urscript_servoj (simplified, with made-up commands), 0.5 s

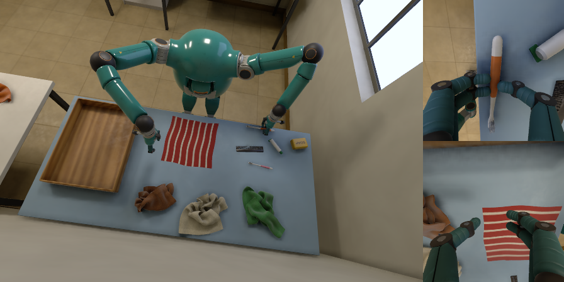R joints 136 63 -111 95 -64 73 50, 529 -181 152, -1 0 -100, -100 -1 1, 45, tips 0 -32 145, 12 30 146, -12 30 146. L joints 28 132 -50 135 -81 33 26, 265 447 13, 1 -1 -100, 100 -1 1, 9, tips 0 15 129, 12 -12 130, -12 -11 130. Torso joints 412. Base. Camera 864 63 1117, -38 5 -92, -12 99 10
right: servoj([2.3656, 1.0998, -1.9345, 1.6618, -1.1100, 1.2767, 0.8714])
right: rq_move(164)
right: set_thumb([0.000, -0.032, 0.145])
right: set_index([0.012, 0.030, 0.146])
right: set_middle([-0.012, 0.030, 0.146])
left: servoj([0.4929, 2.3016, -0.8745, 2.3487, -1.4092, 0.5701, 0.4553])
left: rq_move(237)
left: set_thumb([0.000, 0.015, 0.129])
left: set_index([0.012, -0.012, 0.130])
left: set_middle([-0.012, -0.011, 0.130])
set_torso([0.412])
set_base([0.000, 0.000, 0.0000])

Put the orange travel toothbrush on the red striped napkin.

right: rq_move(165)
right: set_index([0.012, 0.031, 0.146])
right: set_middle([-0.012, 0.031, 0.146])
left: servoj([0.5188, 2.3317, -0.8842, 2.3551, -1.3546, 0.5774, 0.4118])
left: rq_move(255)
left: set_thumb([0.000, 0.012, 0.128])
left: set_index([0.012, -0.010, 0.129])
left: set_middle([-0.012, -0.008, 0.129])
